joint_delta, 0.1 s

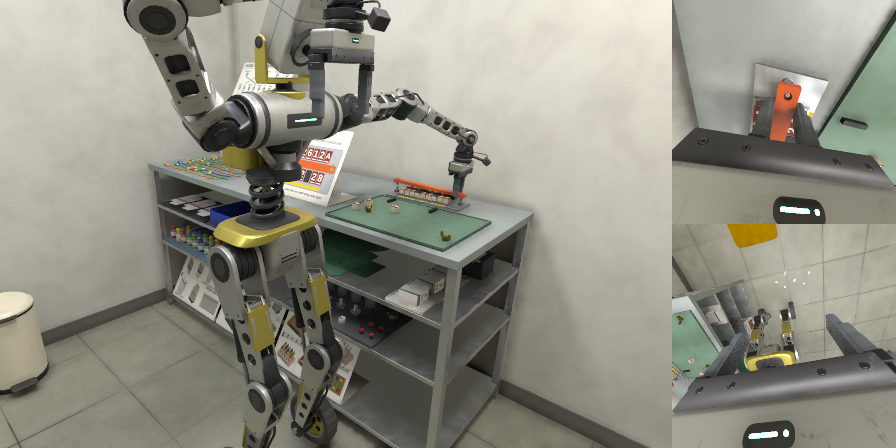R joints 148 39 -115 99 -45 98 -126, 365 -172 1268, 0 0 -100, 0 -100 0, 110. L joints 20 95 -61 49 -59 66 -51, 193 741 907, -4 0 -100, 2 -100 0, 26. Torso joints 464. Base. Camera 839 -754 1326, -60 73 -34, 76 64 2

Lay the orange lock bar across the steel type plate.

R500501500500500500500500 L501495507494489508498484 B500500500
